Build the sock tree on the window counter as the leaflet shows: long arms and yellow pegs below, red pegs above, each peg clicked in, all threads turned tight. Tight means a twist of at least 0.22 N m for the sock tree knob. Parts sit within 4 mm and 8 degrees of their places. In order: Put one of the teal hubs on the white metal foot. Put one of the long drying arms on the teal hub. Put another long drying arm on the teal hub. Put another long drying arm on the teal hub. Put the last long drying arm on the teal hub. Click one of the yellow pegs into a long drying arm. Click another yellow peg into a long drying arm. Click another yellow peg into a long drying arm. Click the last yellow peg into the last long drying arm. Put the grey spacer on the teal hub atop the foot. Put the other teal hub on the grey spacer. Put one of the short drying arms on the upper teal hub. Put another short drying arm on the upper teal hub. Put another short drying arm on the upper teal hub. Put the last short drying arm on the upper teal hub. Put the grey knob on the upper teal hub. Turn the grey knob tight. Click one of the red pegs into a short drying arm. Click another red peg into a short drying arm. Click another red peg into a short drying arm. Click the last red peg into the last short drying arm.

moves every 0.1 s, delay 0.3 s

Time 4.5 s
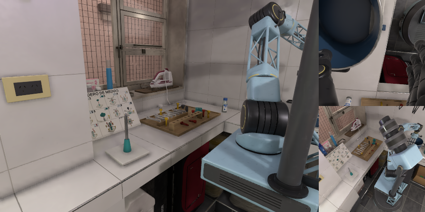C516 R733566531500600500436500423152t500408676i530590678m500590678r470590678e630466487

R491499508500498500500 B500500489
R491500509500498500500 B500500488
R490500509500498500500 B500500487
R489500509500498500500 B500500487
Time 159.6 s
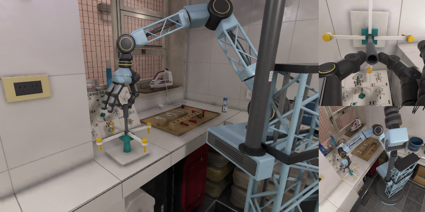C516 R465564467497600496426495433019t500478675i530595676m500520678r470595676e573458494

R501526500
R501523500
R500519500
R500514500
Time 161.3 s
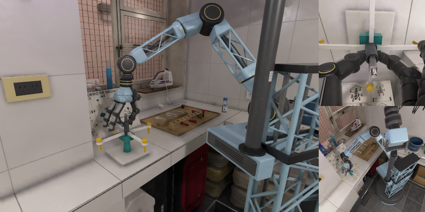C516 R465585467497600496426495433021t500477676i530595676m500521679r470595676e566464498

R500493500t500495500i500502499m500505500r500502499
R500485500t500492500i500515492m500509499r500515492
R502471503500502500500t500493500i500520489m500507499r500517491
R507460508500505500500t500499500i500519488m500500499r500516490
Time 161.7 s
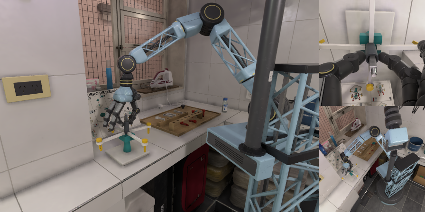C516 R465585467497600496426495433024t500475676i530595676m500523679r470595676e566464498

R517458522500512500500t500498500i500514490m500501500r500516489
R527466535500519499500t500496500i500510492m500504500r500513490e537479493
R534483545500525498500t500492500i500508493m500508500
R537498550499528498500t500489500m500511500r500504497
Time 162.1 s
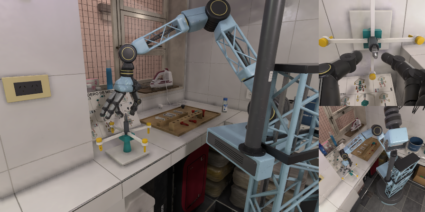C516 R467571469496600496422494437036t500469676i530615665m500528678r470612667e572460495

R538506552499528498500t500488500m500511500r500504496
R539507553500528498500t500489500m500511500r500503497
R540507552500529498500
R539507551500529498500
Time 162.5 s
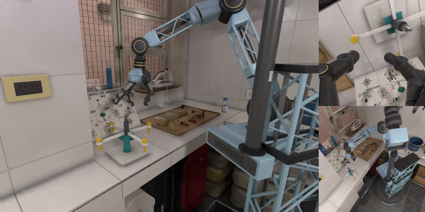C516 R481566489496600497405495470052t500461676i530623658m500537678r470622659e588451492

R539508552500529498500
R538508553500528498500
R539509552500528498500
R539509551501528498500
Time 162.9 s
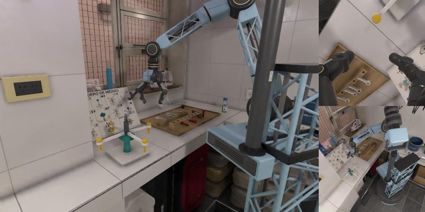C516 R498569511497600498401498513069t500453676i530624657m500546678r470625657e598447488

R539510551501528499500
R538510551501528499500e510502510
R538511551501528499500
R538512551501528499500
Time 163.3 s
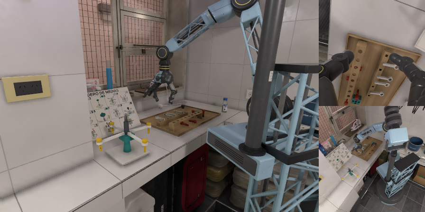C516 R514573533499600498415500553070t500453676i530624657m500546678r470625657e604446489

R538513550501528499500
R538513551501528499500
R538513552502528499500
R538514551502528499500
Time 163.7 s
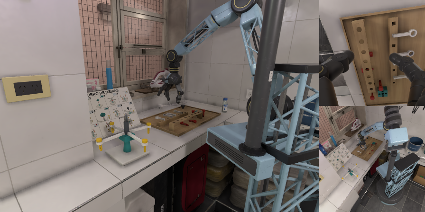C516 R531578555499600499445500583070t500453676i530624657m500546678r470625657e608447494

R537515550502528499500
R537516550501528499500
R537516550502527499500e504514526
R537516550502527499500
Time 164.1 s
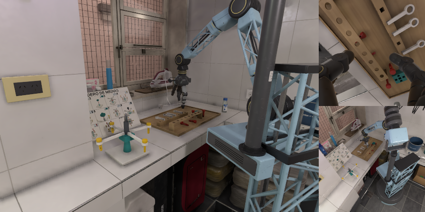C516 R547584577500600500485500599070t500453676i530624657m500546678r470625657e609450502

R538516551502528500500
R537517551502528500500
R536516549502527500500
R535516547502525500500
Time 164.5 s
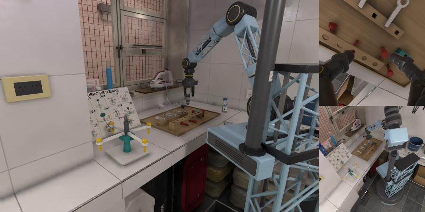C516 R564591599501600500526499597070t500453676i530624657m500546678r470625657e610457513

R529516539502521499500
R522517530502516499500
R512516517502509500500
R504514507502504500500
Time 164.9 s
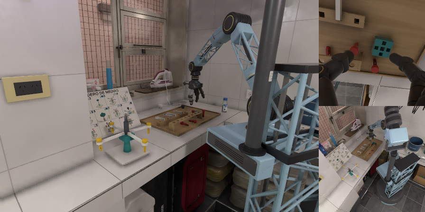C516 R579598620502600501561498579070t500453676i530624657m500546678r470625657e611465526

R500508501
R499503499
hold
hold
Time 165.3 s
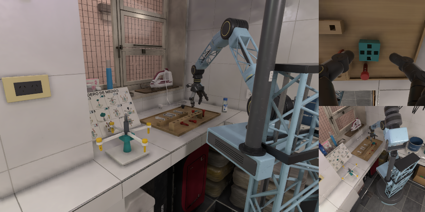C516 R584604626502600502571497570070t500453676i530624657m500546678r470625657e610471532

R499507499
R499514499
R499520499
R500521499
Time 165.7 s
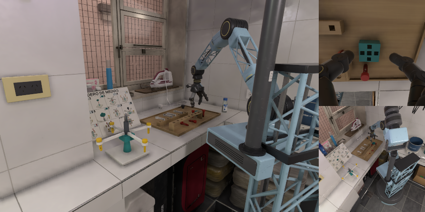C516 R584605626502600503571496571070t500453676i530624657m500546678r470625657e610471532

R500521499
R500520499t500502500m500498500
R500517499t500505500m500495500e503508508
R500513500t500509500m500492500e504506506
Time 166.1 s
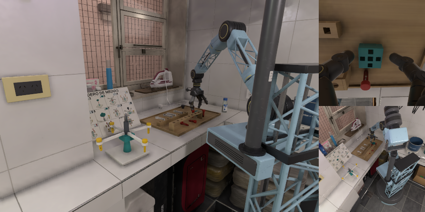C516 R584613625502600503571496571070t500453676i530624657m500546678r470625657e609474535

R501508500t500510500m500489500e501504504
Rt500505499i500499501m500493499r500499501e499501501
Rt500510498i500495504m500485497r500493506
Rt500516496i500493506m500475493
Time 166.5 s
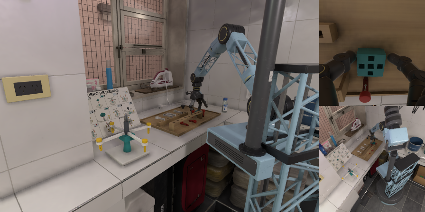C516 R584620625503600503571496571060t500458676i530624657m500541678r470625657e609477538

Rt500518495i500492506m500473492r500492506
R500498500t500521495i500492506m500471491r500492506
R500495500i500492506r500492506
R500490500i500492505r500492505
